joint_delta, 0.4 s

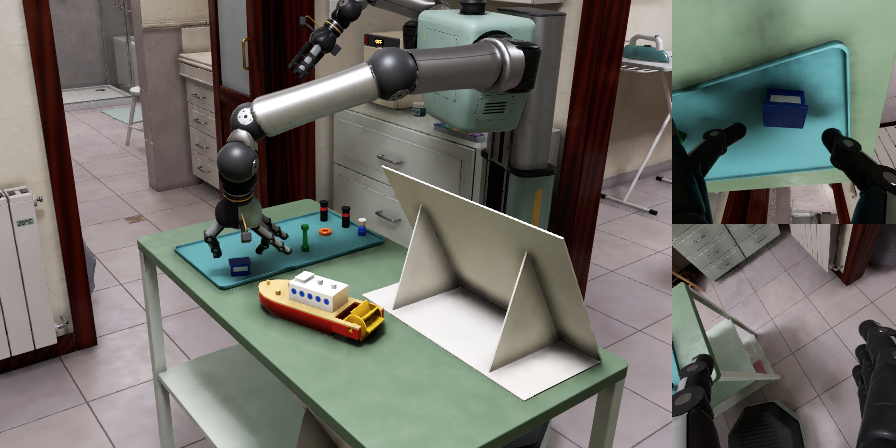R joints 84 126 -57 142 -63 11 -139, 372 -468 302, 68 4 -73, -15 -97 -20, 126, tips 0 -75 145, 23 74 147, 0 74 147, -23 74 147. L joints 97 23 -131 44 -54 51 -61, 695 260 60, -3 -37 -93, 100 -8 0, 69, tips 0 44 144, 23 -100 132, 0 -43 146, -23 -99 133. Torso joints 713. Base. Camera 900 1587 654, -28 -88 -37, -95 30 1

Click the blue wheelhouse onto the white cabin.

L469489494469523507500468t500483500i500498498m500518500r500496496 B500500500
